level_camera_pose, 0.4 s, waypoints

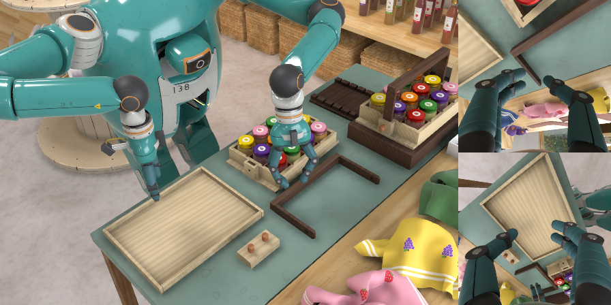R -228 749 787, 1 100 0, -22 0 97, 54, tips 0 -36 145, 12 35 147, -12 35 146. L 82 812 841, 4 96 -28, 99 0 14, 28, tips 0 23 146, 12 -22 147, -12 -22 146. Base. Camera 1711, -5 65 76, 100 8 0
R443687447501600500478500597054t500500500i500500500m500500500 L520703460504596472599500514028t500500500i500500500m500500500 B500500500

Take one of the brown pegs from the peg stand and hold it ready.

L521703460504596472599500514028m500500501 B510437506
